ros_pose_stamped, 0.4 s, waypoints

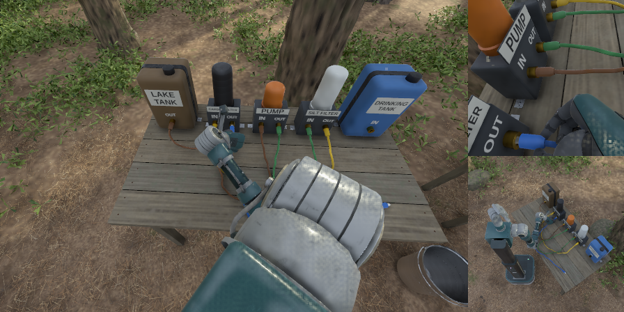R 414 -467 863, 62 -50 -61, -78 -52 -36, 3, tips 15 35 123, 16 62 124, 6 44 72, -10 40 64, -21 39 58. Base. Head -53 56. Camera 95 -61 1461, 34 -45 -83, -80 -60 0
pose: {position: {x: 0.4136, y: -0.4669, z: 0.8628}, orientation: {x: 0.752, y: -0.487, z: 0.441, w: 0.049}}
gripper: {position: 0.0030}
thumb: {thumb_x: 0.0154, thumb_y: 0.0346, thumb_z: 0.1230}
index: {index_x: 0.0161, index_y: 0.0617, index_z: 0.1238}
middle: {middle_x: 0.0062, middle_y: 0.0436, middle_z: 0.0722}
ring: {ring_x: -0.0099, ring_y: 0.0404, ring_z: 0.0641}
little: {little_x: -0.0212, little_y: 0.0392, little_z: 0.0581}
base: {forward: 0.0000, left: 0.0000, turn_left: 0.000}
head: {pan: -0.924, tilt: 0.976}

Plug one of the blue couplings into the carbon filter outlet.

pose: {position: {x: 0.4136, y: -0.4671, z: 0.8629}, orientation: {x: 0.752, y: -0.487, z: 0.441, w: 0.049}}
gripper: {position: 0.0000}
thumb: {thumb_x: 0.0187, thumb_y: 0.0630, thumb_z: 0.1109}
index: {index_x: 0.0204, index_y: 0.0348, index_z: 0.1121}
middle: {middle_x: 0.0063, middle_y: 0.0431, middle_z: 0.0699}
ring: {ring_x: -0.0099, ring_y: 0.0400, ring_z: 0.0624}
little: {little_x: -0.0203, little_y: 0.0390, little_z: 0.0563}
base: {forward: 0.0003, left: 0.0000, turn_left: 0.001}
